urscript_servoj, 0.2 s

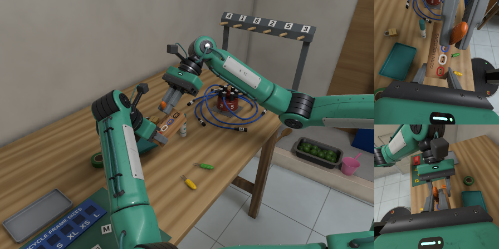R joints 65 -1 -34 69 -106 88 -41, 695 118 239, -2 77 -64, 100 2 -1, 12. L joints 59 28 -37 78 86 -92 127, 702 148 151, 2 -65 -76, -100 -2 -1, 49. Torso joints 579. Camera 180 559 648, 57 -59 -57, -72 -70 0
servoj([1.1355, -0.0103, -0.5983, 1.2054, -1.8434, 1.5283, -0.7117]) # right
rq_move(228) # right
servoj([1.0234, 0.4869, -0.6448, 1.3596, 1.4967, -1.6069, 2.2215]) # left
rq_move(140) # left
set_torso([0.579])

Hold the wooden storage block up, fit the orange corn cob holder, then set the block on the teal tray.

servoj([1.1284, 0.0076, -0.5699, 1.2223, -1.8414, 1.5604, -0.7190]) # right
rq_move(254) # right
servoj([1.0222, 0.4878, -0.6433, 1.3595, 1.4984, -1.6061, 2.2201]) # left
rq_move(163) # left
